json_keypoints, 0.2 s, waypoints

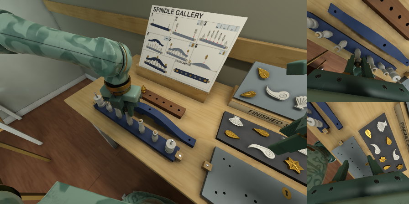R 350 -244 209, 1 0 -100, 75 -66 1, 56. L 404 162 112, 0 0 -100, -2 -100 0, 20. Base. Head 13 50. Camera 194 17 449, 63 14 -76, 22 -98 0
{"right": {"points": [348.8, -243.9, 328.5, 320.9, -218.9, 208.3, 378.2, -269.4, 208.8]}, "left": {"points": [404.2, 162.2, 231.8, 403.2, 141.9, 111.9, 404.1, 182.0, 111.8]}, "base": [0.0, 0.0, 0.000], "head": [0.220, 0.869]}

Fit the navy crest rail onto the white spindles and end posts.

{"right": {"points": [349.0, -243.9, 328.3, 321.1, -218.9, 208.1, 378.3, -269.4, 208.5]}, "left": {"points": [404.2, 162.1, 246.1, 403.2, 141.7, 126.2, 404.2, 181.9, 126.0]}, "base": [0.0, 0.1, 0.000]}
